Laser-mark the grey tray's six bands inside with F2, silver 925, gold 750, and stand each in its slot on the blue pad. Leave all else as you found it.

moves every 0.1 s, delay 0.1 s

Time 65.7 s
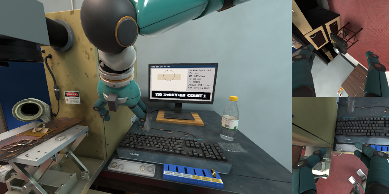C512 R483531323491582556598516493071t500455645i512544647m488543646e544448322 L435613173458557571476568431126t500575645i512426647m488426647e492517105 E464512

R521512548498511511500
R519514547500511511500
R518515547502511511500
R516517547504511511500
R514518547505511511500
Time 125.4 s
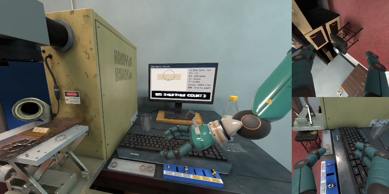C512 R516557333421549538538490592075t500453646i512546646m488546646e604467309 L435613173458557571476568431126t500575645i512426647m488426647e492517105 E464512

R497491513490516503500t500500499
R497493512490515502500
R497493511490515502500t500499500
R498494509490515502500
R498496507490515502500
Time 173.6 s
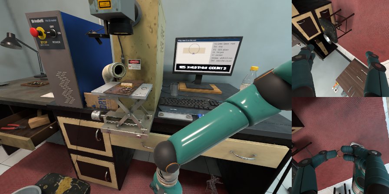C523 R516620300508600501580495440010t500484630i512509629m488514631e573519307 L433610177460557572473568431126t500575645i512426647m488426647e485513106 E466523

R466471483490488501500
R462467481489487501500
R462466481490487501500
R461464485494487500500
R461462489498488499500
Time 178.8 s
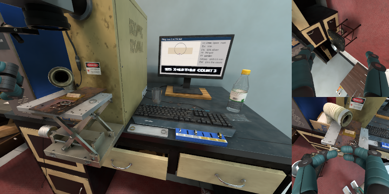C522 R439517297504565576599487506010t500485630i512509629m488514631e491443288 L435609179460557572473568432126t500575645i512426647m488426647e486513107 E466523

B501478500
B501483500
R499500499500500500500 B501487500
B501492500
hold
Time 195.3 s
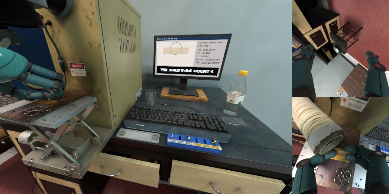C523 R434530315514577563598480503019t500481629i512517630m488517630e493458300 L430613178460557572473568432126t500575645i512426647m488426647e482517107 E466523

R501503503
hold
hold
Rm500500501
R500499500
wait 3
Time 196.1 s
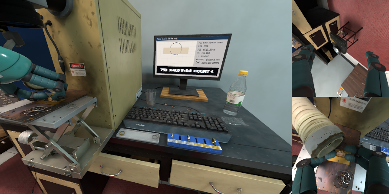C523 R435531316514577563598480503018t500482629i512517630m488517630e493458300 L430613178460557572473568431126t500575645i512426647m488426647e482517107 E466523

Rt500505500i500495500m500495500
hold
Rm500495500
Rt500500499i500501500m500499499
Rt500501498i500500499m500498498
Rt500503497i500499499m500497498
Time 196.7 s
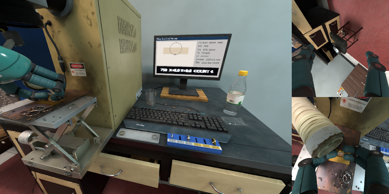C523 R435531316514577563598480503012t500484630i512513630m488514631e493458300 L430613178460557572473568432126t500575645i512426647m488426647e482517107 E466523

R500500499t500503498
R500498498t500504499m500496499
R499496495501500500500i500499500
R498495490503500500500i500499500m500495498
R498495485508500500500i500498500
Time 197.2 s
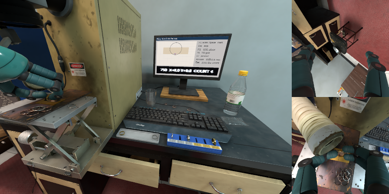C523 R434530315514576564598480503011t500485629i512512629m488515631e493458300 L430613178460557572473568432126t500575645i512426647m488426647e482517107 E466523

R498494483514501499500
R499492479514501501500e484495477
R504490472511499504500
R507488471507498506500
R508491474502497506500t500504498m500494497e500486496
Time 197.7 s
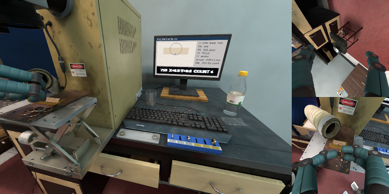C523 R442524305510561578599484500010t500485629i512510629m488515631e494453293 L437611180459557572474568431126t500575645i512426647m488426647e490515110 E466523

R505494483499498505500e501486497
R502498493
hold
hold
hold
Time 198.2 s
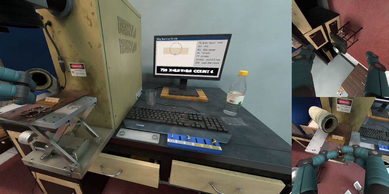C523 R437523297505562579599489502010t500485630i512510629m488515631e487450289 L430613178460557572473568432126t500575645i512426647m488426647e482517107 E466523

R509499505498496502500
R518499510496493506500
R525498515495490509500
R529499517494488510500
R531499518493487510500
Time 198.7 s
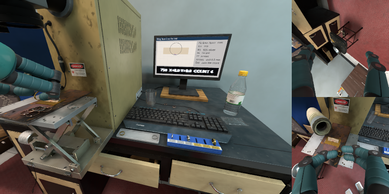C523 R445522302489566574599500514010t500485630i512510629m488515631e496446299 L430613178460557572473568432126t500575645i512426647m488426647e482517107 E466523

R532500519493487510500
R532501522493487510500
R532503526493487510500
R532504532494487510500
R532507537495486509500
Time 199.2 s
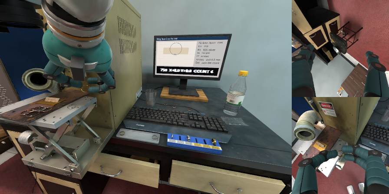C523 R461523314459570559590522537010t500485630i512510629m488515631e530442318 L430613178460557572473568432126t500575645i512426647m488426647e482517107 E466523

R531510542496487508500
R529511544498488508500
R528513541502487508500
R527516534506487507500
R524516522510488506500
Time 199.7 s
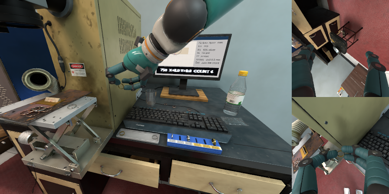C523 R477529336436563544574536557010t500485630i512510629m488515631e573449321 L430613178460557572473568432126t500575645i512426647m488426647e482517107 E466523

R520514510513490506500
R518512501515491505500
R517511495516491504500
R520512491516491503500
R525514490515490502500
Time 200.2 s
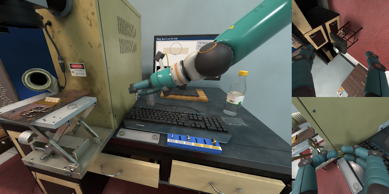C523 R488536338423545545559524577010t500485630i512510629m488515631e590461317 L430613178460557572473568432126t500575645i512426647m488426647e482517107 E466523

R530515489514489500500
R535517488514488498500
R540517487513487497500
R542517487512487495500
R544518486512487494500
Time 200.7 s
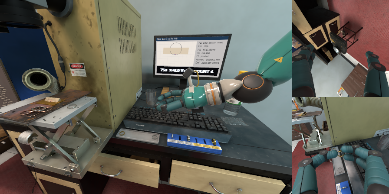C523 R507545332415537537540501592010t500485630i512510629m488515631e603466309 L430613178460557572473568432126t500575645i512426647m488426647e482517107 E466523

R546518486511486494500
R547518486510486494500
R546518487510486494500
R541517488510487495500
R533518490508490496500t500503499m500493497
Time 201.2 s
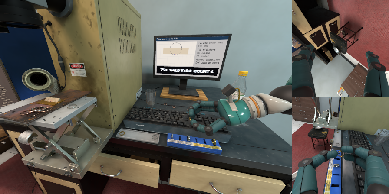C523 R532555324411540523515478596010t500485630i512510629m488515631e612462301 L430613178460557572473568432126t500575645i512426647m488426647e482517107 E466523

R520520494505494497500e495508506 Le500500500
R508522497
R501520500
R500518500
R499511500
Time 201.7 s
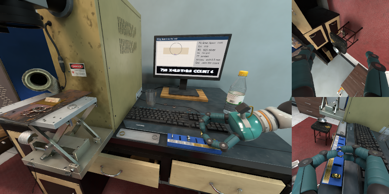C523 R546564324411542518506472596010t500485630i512510629m488514631e617466307 L437611180460557572474568431126t500575645i512426647m488426647e490515109 E466523

hold
hold
hold
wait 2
R500500501500499500500
hold
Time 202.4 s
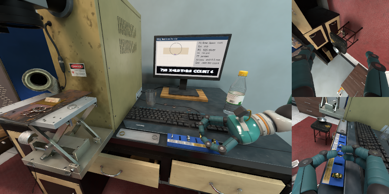C523 R546566324411542518506472596010t500485630i512510629m488514631e615468308 L437611180459557572474568431126t500575645i512426647m488426647e490515109 E466523

hold
R500500499
hold
R498501501501502497500
R496503502501503494500
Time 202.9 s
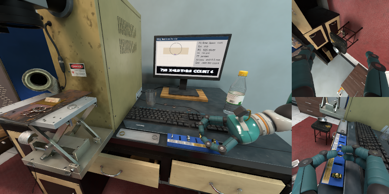C523 R546566324411542518506472596010t500485630i512510629m488514631e615469308 L437611180459557572474568431126t500575645i512426647m488426647e490515109 E466523

R495503502501503493500
R496504501501503493500
R496504500
R497503501
R497503501
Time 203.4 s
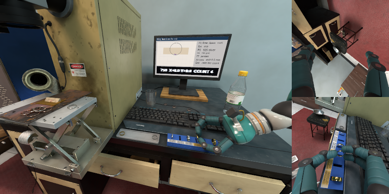C523 R544568325417551523507469595010t500485630i512510629m488514631e616467308 L437611180459557572474568431126t500575645i512426647m488426647e490515109 E466523

R498503500
R499502500
hold
Rt500504497m500494497
hold
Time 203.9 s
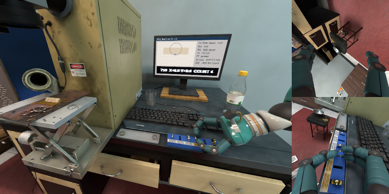C523 R543569325417551523507469595011t500485630i512510629m488514631e615468308 L437611180459557572474568431126t500575645i512426647m488426647e490515109 E466523

hold
hold
R499500500
hold
hold
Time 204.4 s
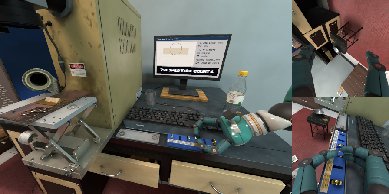C523 R543569325417551523507469595011t500485630i512510629m488514631e615468308 L437611180459557572474568431126t500575645i512426647m488426647e490515109 E466523

R500501500
R501502500
hold
hold
R501500500
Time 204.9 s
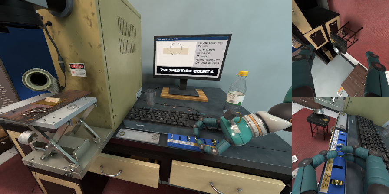C523 R543570325417551523507469595011t500485630i512510629m488514631e615469309 L437611180459557572474568431126t500575645i512426647m488426647e490515109 E466523

R502500499
R503500499
R503500500
hold
hold
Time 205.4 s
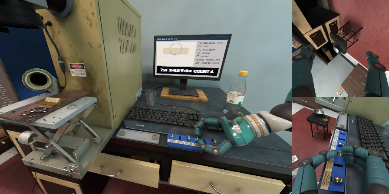C523 R544570325417551523507469595011t500485630i512510629m488514631e615469308 L437611180459557572474568431126t500575645i512426647m488426647e490515109 E466523

hold
hold
hold
Rt500502499m500497499
Rt500499500m500499500
Rt500498500i500502500m500502500
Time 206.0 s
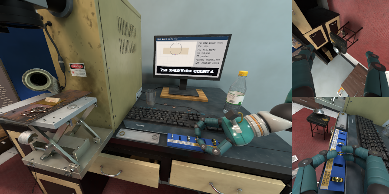C523 R544570325417551523507469595010t500485630i512510629m488514631e615468308 L437611180459557572474568431126t500575645i512426647m488426647e490515109 E466523

Rt500497500i500503500m500503500
Rt500496500i500504500m500504500
hold
hold
Rt500498500
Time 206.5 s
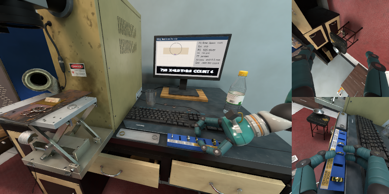C523 R544570325417551523507469595017t500481630i512514629m488517631e615468308 L437611180459557572474568431126t500575645i512426647m488426647e490515109 E466523

R500498499
R501494499
R502490500t500501500i500502500
R503488499i500502501
R504487499i500502501m500499499
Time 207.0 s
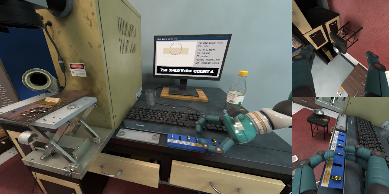C523 R545567325417551523507469595019t500480630i512515629m488518631e616466307 L437611180459557572474568431126t500575645i512426647m488426647e490515109 E466523

R505487499t500501500
R504490499
hold
R500499500500500500500i500501500
hold
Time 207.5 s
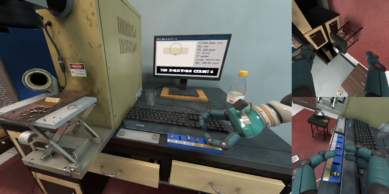C523 R546562324417551523507469595019t500481630i512517630m488517631e619461304 L437611180459557572474568431126t500575645i512426647m488426647e490515109 E466523

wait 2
R496497506498505501500t500492500i500509500m500508500
R493493512495511503500t500484502i500517503m500517503
R491490516493514504500t500482508i500524514m500524514
R490489518493516505500t500479515i500521515m500522515
R489489519493516505500
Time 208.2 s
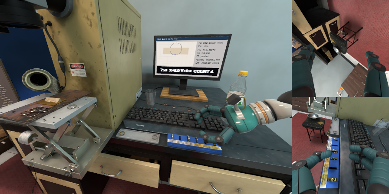C523 R544559329419550531521476595047t500468633i512532636m488532636e619461304 L437611180459557572474568431126t500575645i512426647m488426647e490515109 E466523

R490490519493516505500i500505504
R490489519492516505500
R490489518492516505500
R490491517493516505500t500499500
R491492516492516505500
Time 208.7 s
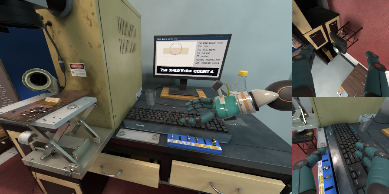C523 R538553340426548547551493586075t500453645i512546646m488546646e618460305 L437611180459557572474568431126t500575645i512426647m488426647e490515109 E466523

R491493515491516505500
R492494514491516504500
R493495514491516504500
R494495514491516504500
R495497512490515504500e490497508
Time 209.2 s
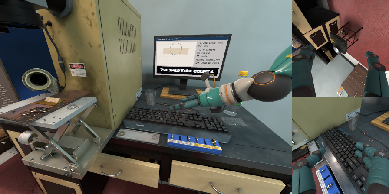C523 R534550349439551560574511566076t500452646i512546646m488546646e615460307 L437611180459557572474568431126t500575645i512426647m488426647e490515109 E466523

R495498511490515503500e490498508
R495499511489515503500e491500507
R496500509489515503500e491499507
R495499509489515503500
R494499507489514503500
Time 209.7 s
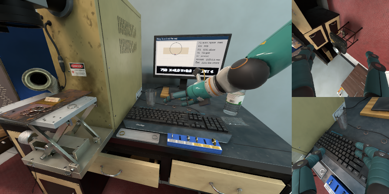C523 R525551352454561565588527538076t500452646i512546646m488546646e604461308 L430613178460557572473568431126t500575645i512426647m488426647e482517107 E466523

R492500505489514503500
R490499504488515503500
R487499501488515503500
R484498498489514503500
R479497493488514502500
